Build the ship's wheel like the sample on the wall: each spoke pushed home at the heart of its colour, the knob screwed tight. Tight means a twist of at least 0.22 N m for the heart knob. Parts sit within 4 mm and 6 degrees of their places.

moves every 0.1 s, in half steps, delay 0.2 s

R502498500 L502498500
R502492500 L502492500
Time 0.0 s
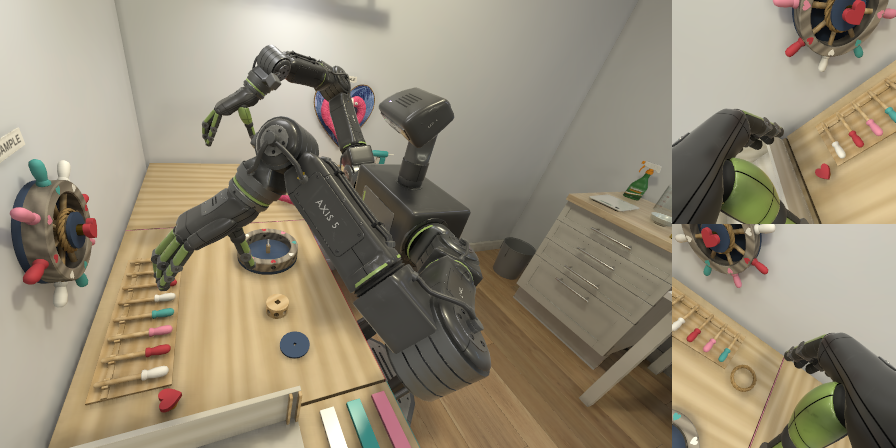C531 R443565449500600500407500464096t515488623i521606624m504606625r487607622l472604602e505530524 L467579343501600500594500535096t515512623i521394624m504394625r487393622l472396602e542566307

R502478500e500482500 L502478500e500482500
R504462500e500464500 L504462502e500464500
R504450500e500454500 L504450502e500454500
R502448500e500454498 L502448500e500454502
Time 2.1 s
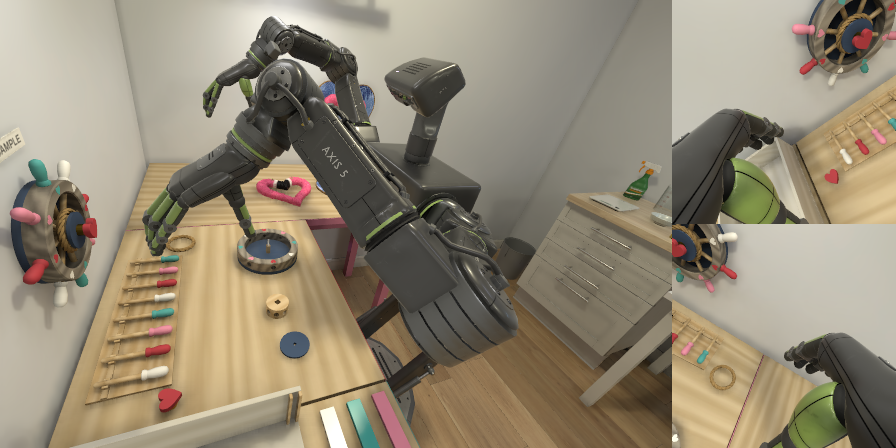C531 R441550460497600499404497472096t515488623i521606624m504606625r487607622l472604602e509517528 L467564343501600500594499535096t515512623i521394624m504394625r487393622l472396602e542550307

R496514580496520502500e530530539
R500520582496520502500e532536541
R504526583496518500500e530544543
R504534577494516497500e528548541
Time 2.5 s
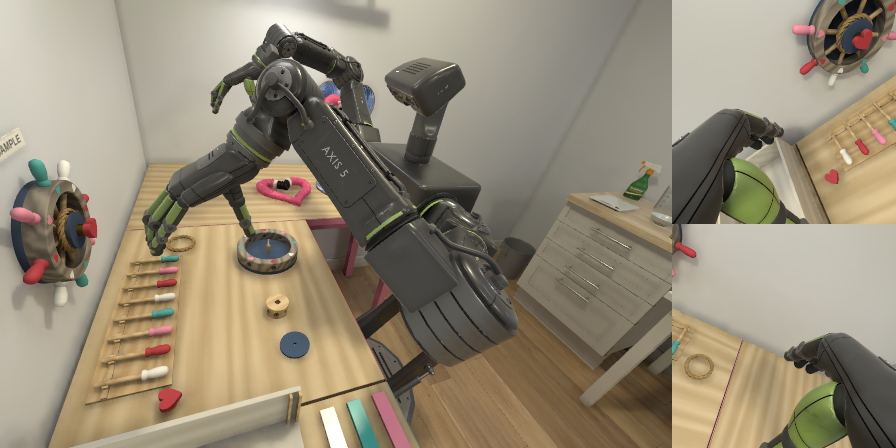C531 R440553477495600496401495486096t515488623i521606624m504606625r487607622l472604602e515522537 L467564343501600500594499535096t515512623i521394624m504394625r487393622l472396602e542550307

R505544571492514497500e524554541
R508552559492512497500e518560538
R507558547492510495500e511564533
R507562533493508493500e503566528
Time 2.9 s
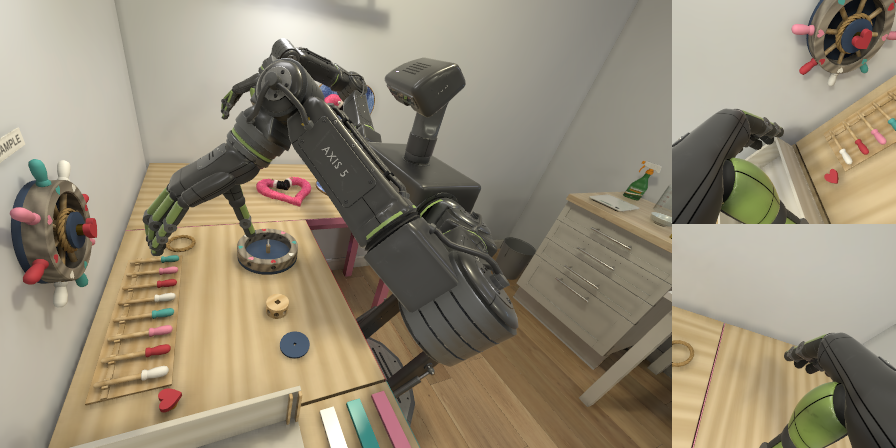C531 R440561493496600491400496498096t515488623i521606624m504606625r487607622l472604602e521533546 L467564343501600500594499535096t515512623i521394624m504394625r487393622l472396602e542550307

R506564517493504493500e496566524
R504566500495498493500e488564519
R503564486495494493500e479562512
R503560474496492496500e473562507
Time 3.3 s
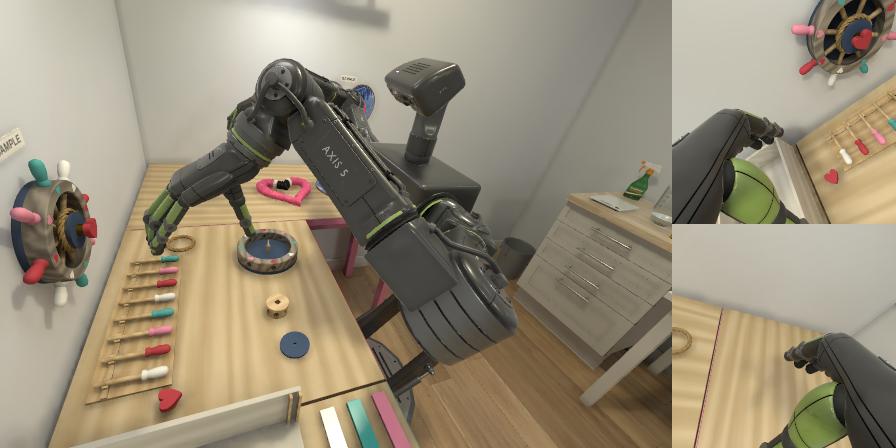C531 R441576499500599484400501503096t515488623i521606624m504606625r487607622l472604602e522548553 L467564343501600500594499535096t515512623i521394624m504394625r487393622l472396602e542550307

R502554462498490496500e466556502
R503548454500488496500e460550498
R503540448502486498500e456542494
R504534444504484500500e457534492
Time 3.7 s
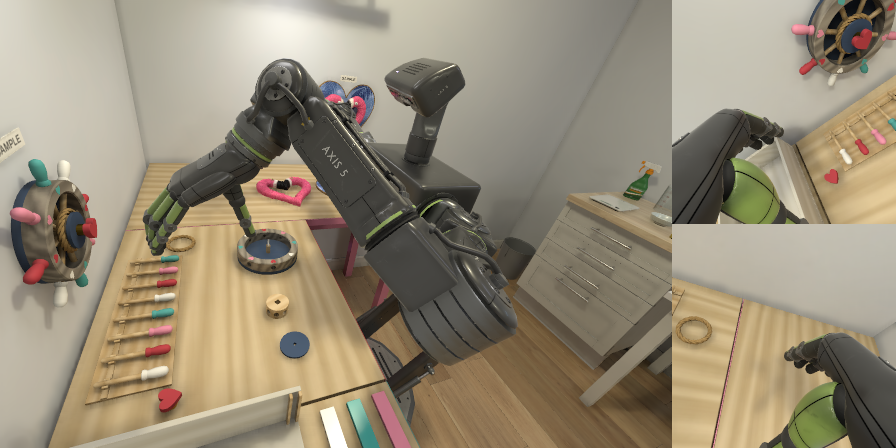C531 R441590492506598482400505494096t515488623i521606624m504606625r487607622l472604602e514564554 L467564343501600500594499535096t515512623i521394624m504394625r487393622l472396602e542550307

R506526442506482503500e457524488
R508522444506482503500
R507516448508484505500
R507512450508486505500e462506482 Le500500502
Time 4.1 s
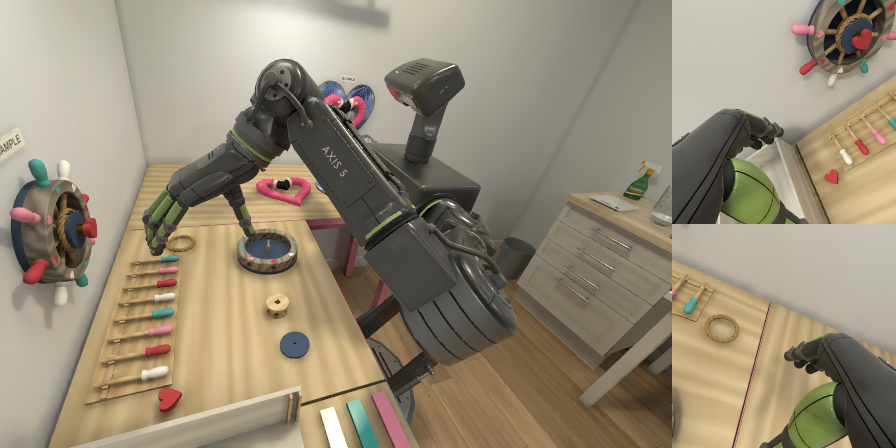C531 R442597481507599486402504483096t515488623i521606624m504606625r487607622l472604602e507569552 L467564343501600500594499535096t515512623i521394624m504394625r487393622l472396602e542550307

R508508457508486505500e466500480
R508504461509486507500e468494483 Le500502500
R507506467510488505500e472494483 L504498498
R507500473508490505500e477494486
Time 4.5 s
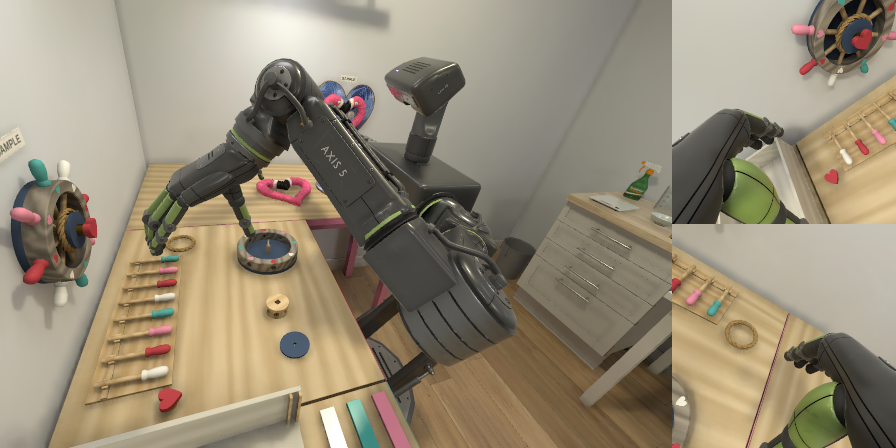C531 R443600471505600492404502473096t515488623i521606624m504606625r487607622l472604602e499571549 L467564343501600500594499535096t515512623i521394624m504394625r487393622l472396602e542550307

R508500479506492505500e485492488
R506500484506494505500e487494491
R505500488504496502500e491494493
R505498494502498502500
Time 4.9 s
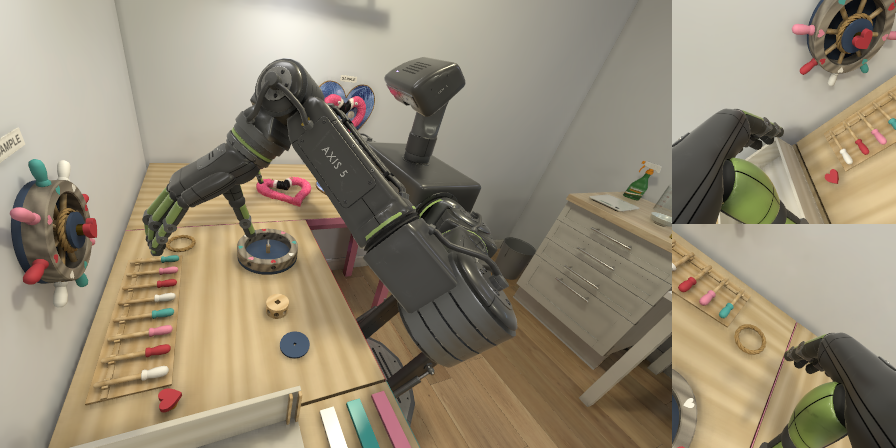C531 R444600466501600498406501466096t515488623i521606624m504606625r487607622l472604602e494569546 L467564343501600500594499535096t515512623i521394624m504394625r487393622l472396602e542550307

R502496496
hold
hold
hold
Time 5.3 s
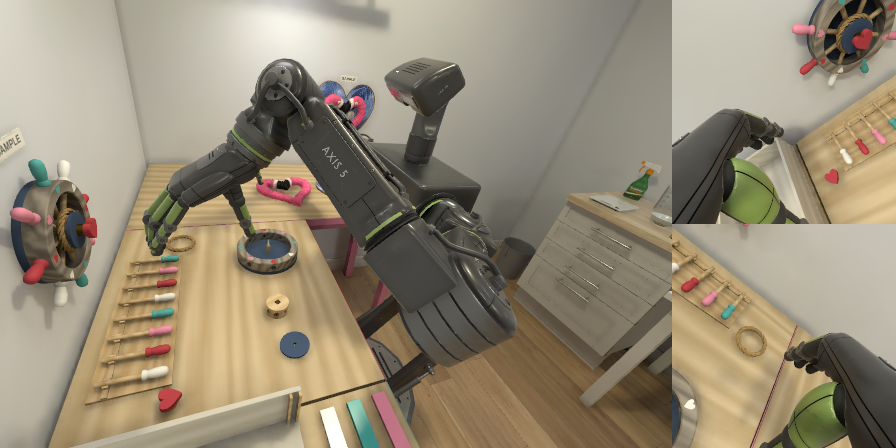C531 R444600465500600500406500465096t515488623i521606624m504606625r487607622l472604602e492569545 L467564343501600500594499535096t515512623i521394624m504394625r487393622l472396602e542551307

hold
R504498500
R504496500
hold
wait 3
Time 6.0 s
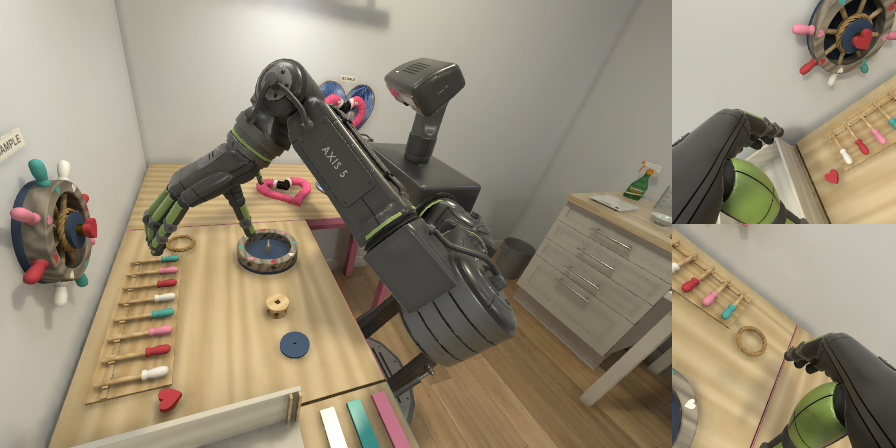C531 R444600465500600500406500465096t515488623i521606624m504606625r487607622l472604602e492569545 L467564343501600500594499535096t515512623i521394624m504394625r487393622l472396602e542551307

Li501500500r500505501
Lm501500500r500528499l501515506
Li502500500m502500500r501560478l505546502
Lr502560452l507564478
Lr503536447l506549454
Lr502509465l503521458
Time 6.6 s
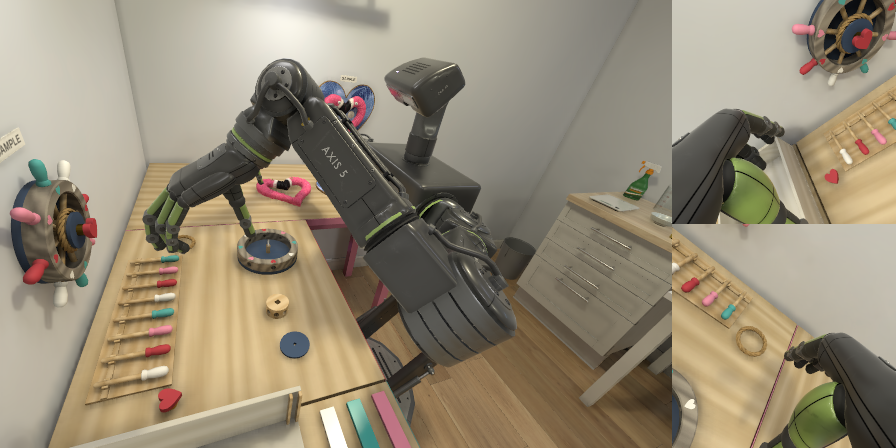C531 R444600465500600500406500465096t515488623i521606624m504606625r487607622l472604602e492569545 L467564343501600500594499535096t515512623i523395624m505394625r486439613l474427609e542551307

Li501500500l500500478
Ll500499493
Lr500500499l500499497
Ri501500500r500495501 Ll501500498
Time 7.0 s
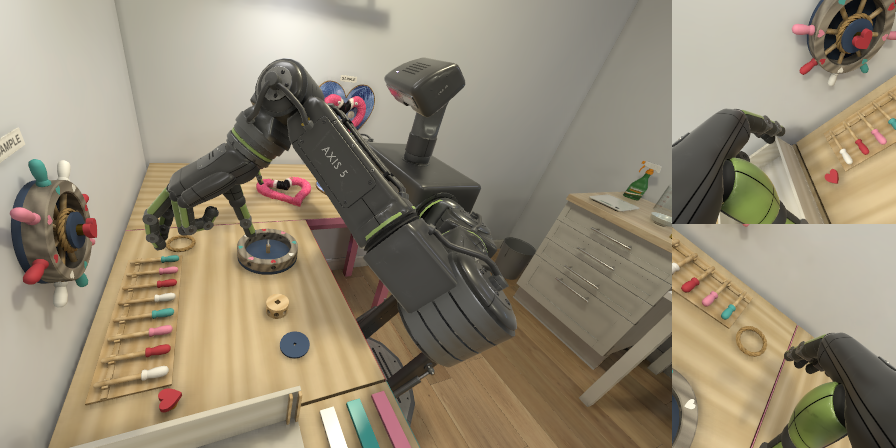C531 R444600465500600500406500465096t515488623i521606624m504606625r487607622l472604602e492569545 L467564343501600500594499535096t515512623i524395624m506394625r490460567l478461563e542551307

Rm501500500r500472499l501485506
Ri502500500m502500500r501440477l505454502 Ll501500499
Rr502440452l507436478
Rr504464447l506451454
Rr502491466l504479458
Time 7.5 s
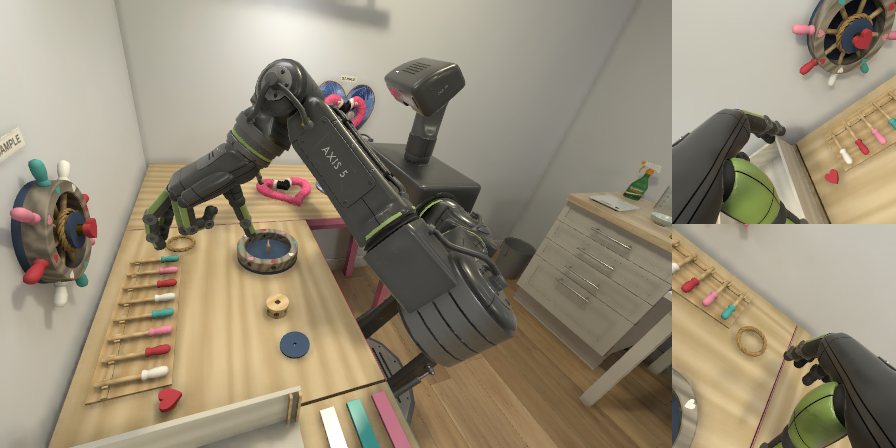C531 R444600465500600500406500465096t515488623i522605624m505606625r486576620l473587609e492569545 L467564343501600500594499535096t515512623i524395624m506394625r490460566l479461560e542551307

Rl501499479
Rr500501497l500501493
Rl500501497 L505506507500506500500t500491501i500508501m500509500
Rr500500499 L514528522500518500500t500488501m500512500
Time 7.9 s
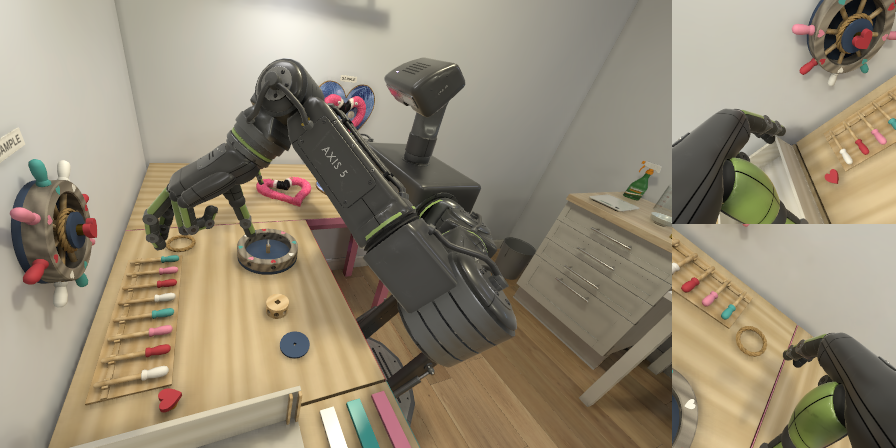C531 R444600465500600500406500465096t515488623i523606624m506606625r490540568l478538564e492569545 L467564343501600500594499535096t515512623i524395624m506394625r490460566l479461560e542551307

Rl501500498 L522554540500532500500t500492501i500507501m500511500
R504498498l501500499 L528576555500544502500t500495500i500505500
L532588564500552502500t500495501r500500499e522544482
L533592568502554500500t500498500i500501500r500500499
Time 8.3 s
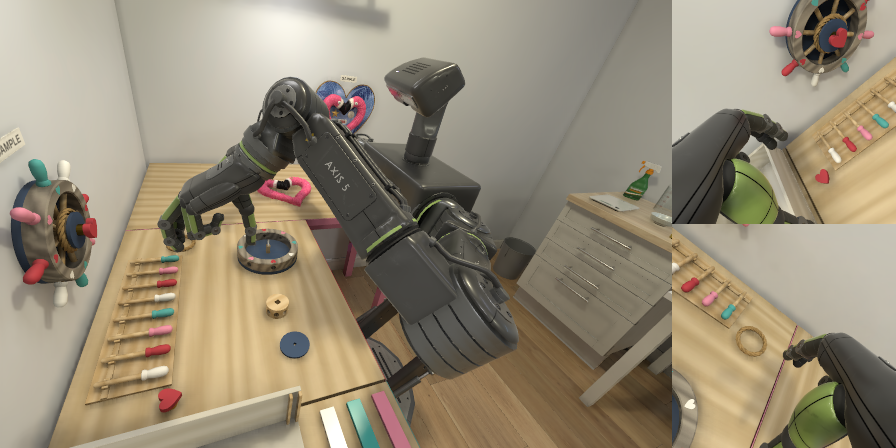C531 R444600465500600500406500465096t515488623i523606624m506606625r490540566l478539560e492569545 L470572349501600499598500518083t515502624i524403626m506405625r490460566l479461560e544557304

L535592568502556500500t500495500i500501500m500503500
L535592568502556500500t500501500m500501500r500500501
L533592568500554500500
L533592568500554500500
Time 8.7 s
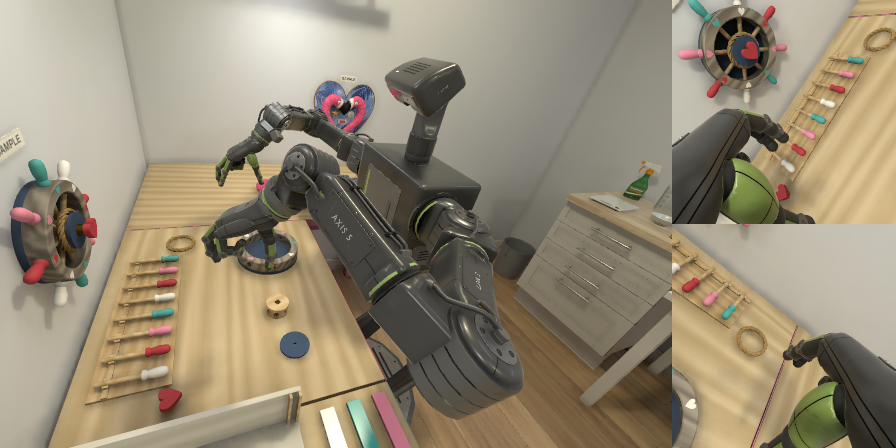C531 R444600465500600500406500465096t515488623i523606624m506606625r490540566l479539560e492569545 L477593364500600500597500477076t515497625i524406626m506408625r490460566l479461560e547568301

L533594568502556500500
L531594566502556500500
L530590559500550500500e483544510
L525574549500542500500e483534510
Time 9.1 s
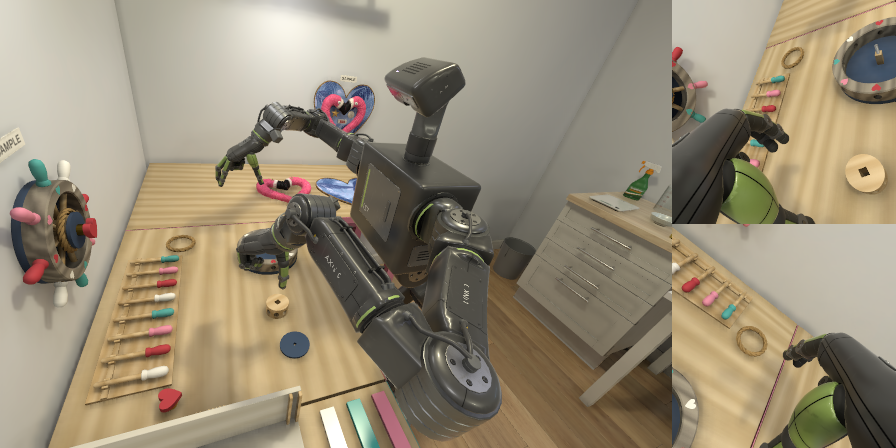C531 R444600465500600500406500465096t515488623i523606624m506606625r490540566l479539560e492569545 L483611377500600500582500443078t515500625i524406625m506407625r490460567l479461560e546577302

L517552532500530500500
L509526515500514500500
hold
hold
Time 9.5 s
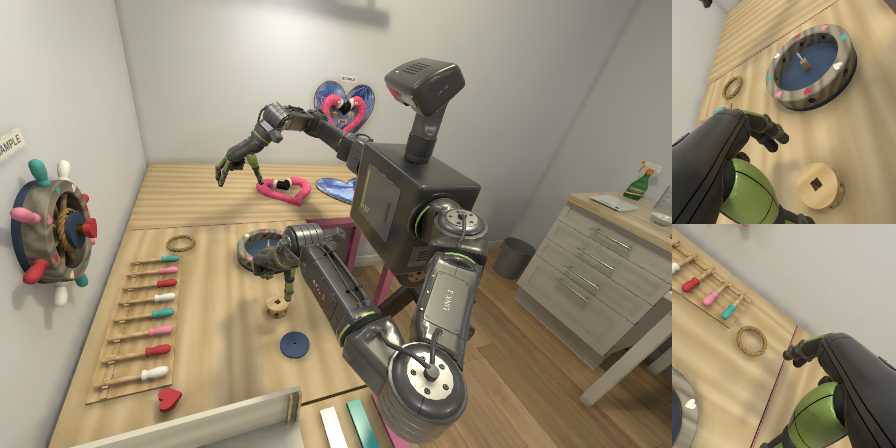C531 R444600465500600500406500465096t515488623i523606624m506606625r490540566l479539560e492569545 L488628388501600500560500420078t515500625i524406625m506407625r490460567l479461560e542585305

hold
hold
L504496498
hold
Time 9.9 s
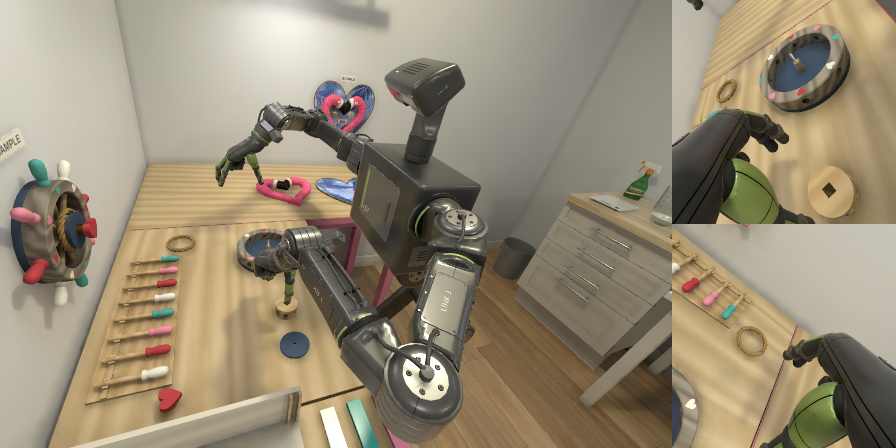C531 R444600465500600500406500465096t515488623i523606624m506606625r490540566l479539560e492569545 L488629389500600500559500419078t515500625i524406625m506407625r490460567l479461560e542585305

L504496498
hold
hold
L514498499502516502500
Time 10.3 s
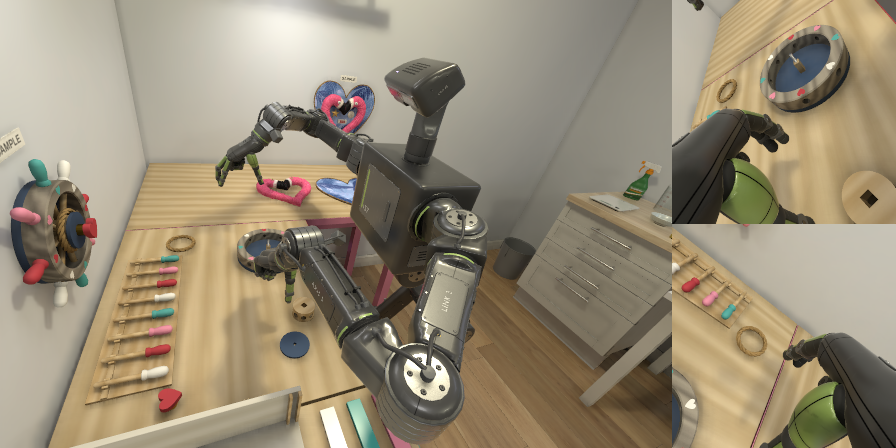C531 R444600465500600500406500465096t515488623i523606624m506606625r490540566l479539560e492569545 L488628388500600500559500419078t515500625i524406625m506407625r490460567l479461560e542585305

L528498499502536502500
L540498498500550500500
L547500497500558500500
L549500497500564500500
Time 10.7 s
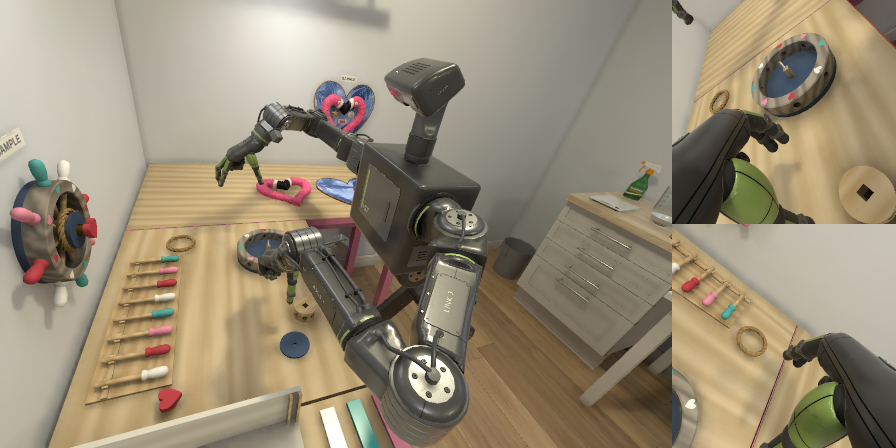C531 R444600465500600500406500465096t515488623i523606624m506606625r490540566l479539560e492569545 L491628388500600500548501412078t515500625i524406625m506407625r490460567l479461560e544585304

L548500499500564500500
L542498500500554500500
L532498499500542500500
L518500498500524500500
